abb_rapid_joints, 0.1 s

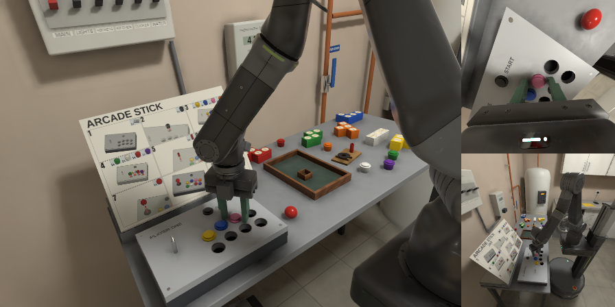R joints -39 40 102 0 37 93, 426 215 871, 0 0 -100, -81 -59 0, 43. Torso joints 468. Base. Camera -24 470 1305, 77 -45 -46, -54 -84 -9
MoveAbsJ [-39.2,40.3,102.4,0.0,37.4,93.2], vmax, fine, tool0;
g_MoveTo 42.7;
Set_torso [468.0];
Set_base [0.0,0.0,0.0];

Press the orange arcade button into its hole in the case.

MoveAbsJ [-38.0,38.1,102.3,0.0,39.6,92.0], vmax, fine, tool0;
